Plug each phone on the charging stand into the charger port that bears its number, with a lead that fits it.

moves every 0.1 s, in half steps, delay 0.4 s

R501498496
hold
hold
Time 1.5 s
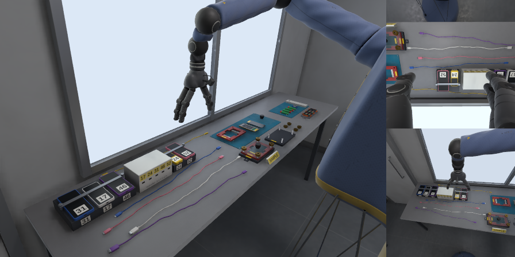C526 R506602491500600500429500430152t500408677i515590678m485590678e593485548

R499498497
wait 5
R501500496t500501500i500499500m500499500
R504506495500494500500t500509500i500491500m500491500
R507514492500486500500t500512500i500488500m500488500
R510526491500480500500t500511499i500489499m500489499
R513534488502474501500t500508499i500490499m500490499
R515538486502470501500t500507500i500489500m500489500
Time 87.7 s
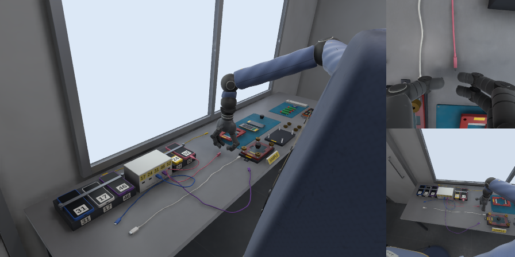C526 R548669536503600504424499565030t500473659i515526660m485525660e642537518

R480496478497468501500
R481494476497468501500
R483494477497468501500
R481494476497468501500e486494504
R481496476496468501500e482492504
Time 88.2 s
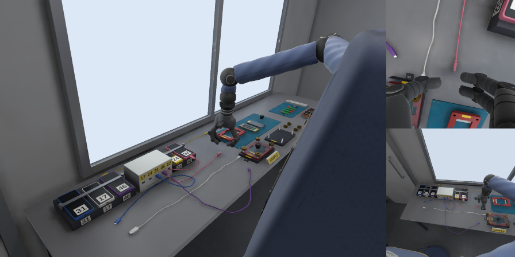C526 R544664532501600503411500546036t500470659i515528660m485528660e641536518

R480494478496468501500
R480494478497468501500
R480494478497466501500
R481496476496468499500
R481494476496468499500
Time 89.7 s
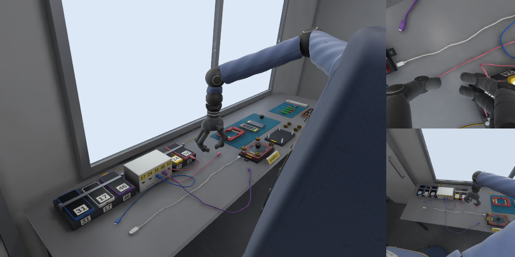C526 R528662515503600494411500454036t500470659i515528660m485528660e622531521

R466500471499474497500
R455506465498482499500
R449510463500490500500
R456508468e449502499
R468504476
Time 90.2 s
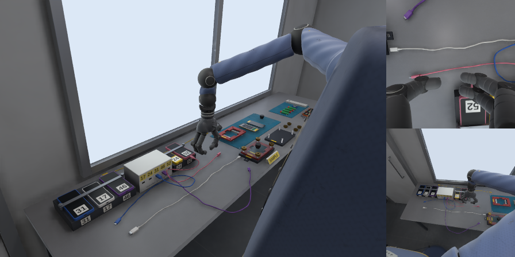C526 R521662509506600493429500430036t500470659i515528660m485528660e610528522

R486500486
hold
hold
hold
hold
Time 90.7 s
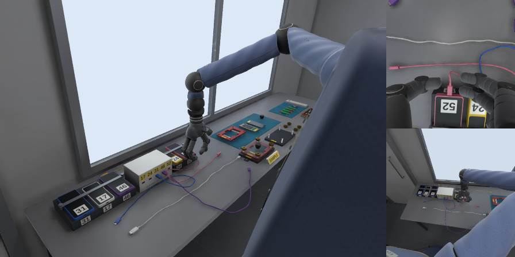C526 R510664501507599493434500425036t500470659i515528660m485528660e598529521

R496514501
R493532502498500499500
R493542502
R493542502
R496536501
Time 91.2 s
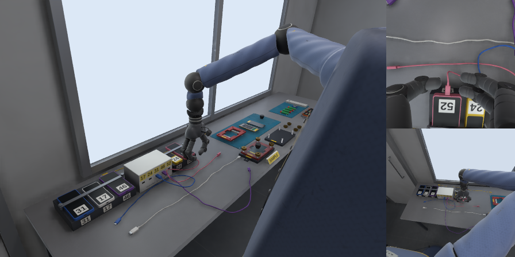C526 R510665502507600493434500425036t500470659i515528660m485528660e597530521

R499530497e485516499
R502524494500500500500
R505516491501500498500
R514508484499500497500
R519500475497500497500
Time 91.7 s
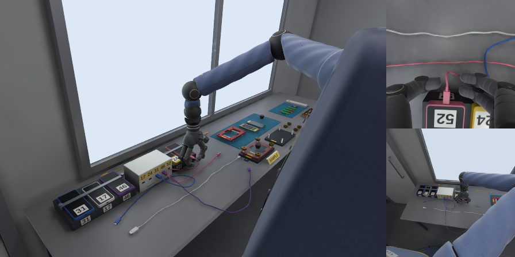C526 R508676503508599492434499425036t500470659i515528660m485528660e593536522

R523496470497500497500
R525496466497500497500
R525498466497500497500
R525498464497500497500
R526496462e510498501
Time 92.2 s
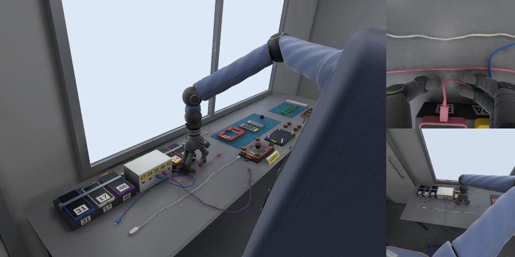C526 R512680499510599490434500425036t500470659i515528660m485528660e594537522

R526496462499500497500e510500501
R522496467e512502502
R520494473
R509474486501500503500m500501501
R503458497505500504500
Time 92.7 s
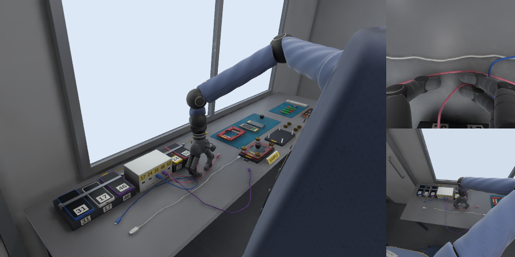C526 R519679489512599488433499425036t500470659i515528660m485528660e597537522

R502446505506504506500
R502444513506508506500
R501454522504516506500
R500468530505524504500e532484499
R501474534505528504500
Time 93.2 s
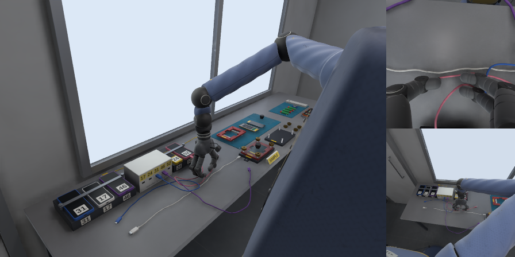C526 R522674486510599490433500426036t500470659i515528660m485529660e604534522

R503476535505530504500
R504476537506530502500
R502474537506530502500
R501474534506528502500
R500476530506526502500
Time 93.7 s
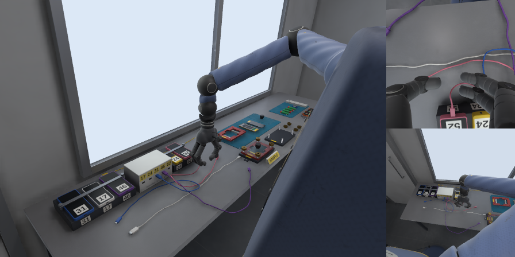C526 R522664494503600494420499441036t500470659i515528660m485529660e614530522

R500482523506520502500
R501488515504514501500
R502492507
hold
hold
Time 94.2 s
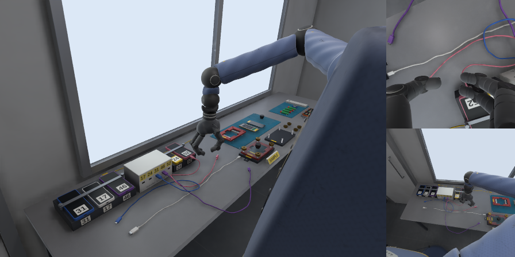C526 R522658504500600498407500464036t500470659i515528660m485529660e620529521

hold
hold
hold
hold
hold
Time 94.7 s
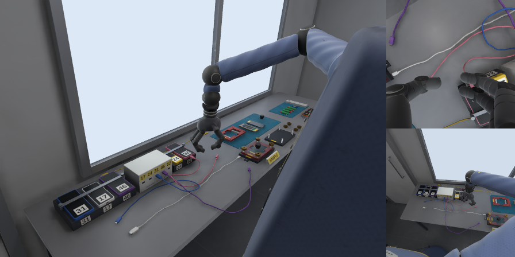C526 R523657506500600499405500468036t500470659i515528660m485529660e620529521

hold
hold
hold
R505500504502508501500t500505500i500495500m500495500
R511502512502514501500e515502499
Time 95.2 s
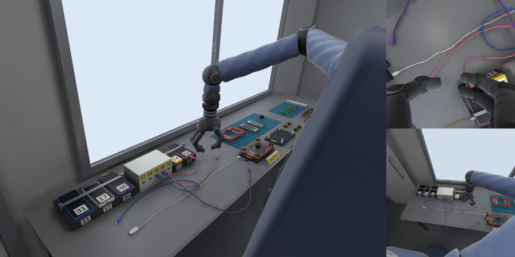C526 R523657506500600499405500468036t500470659i515528660m485529660e620529521

R519506519502520501500i500495500m500494500e524504498
R524508528502526501500t500503500i500495500m500495500e530510498
R527510531502530501500
R527510533504532501500t500503500
R527512531504532499500t500499499i500499499m500498499
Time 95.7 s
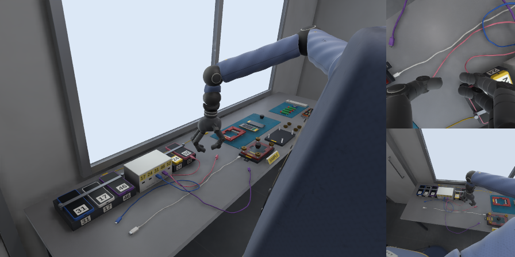C526 R524658508499600500403499475028t500474658i515524660m485525660e623529521

R529510533504532499500t500501499i500497499m500497499
R527512531504530499500t500499500i500499500m500499500
R524514528504528499500t500502500i500499500m500499500
R520526522503522499500i500502500m500502500e504512499
R514538515502516501500t500502500e502514501
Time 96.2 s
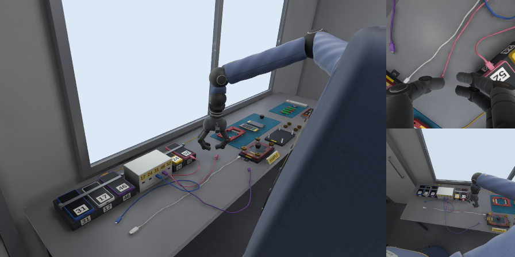C526 R532662518500600503400500505021t500476658i515520660m485520660e631533520

R506538506502508501500i500501500
R504530501
R501516498
hold
hold
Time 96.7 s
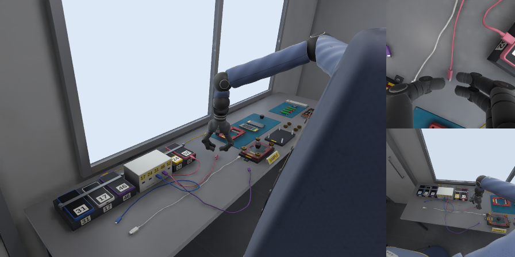C526 R537669524501600505403499526020t500478658i515520660m485520660e632536520

hold
R499496497500502500500
hold
hold
hold
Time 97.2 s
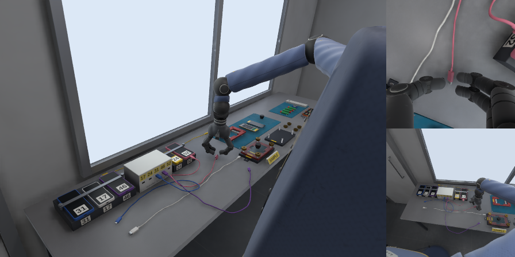C526 R537673525501600505403499526020t500478658i515520660m485521660e632538520

hold
hold
hold
hold
hold
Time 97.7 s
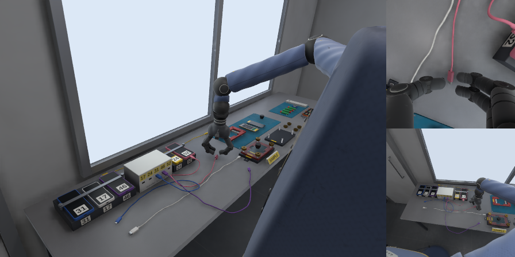C526 R537673525501600505404500527020t500478658i515520660m485521660e632538520

hold
hold
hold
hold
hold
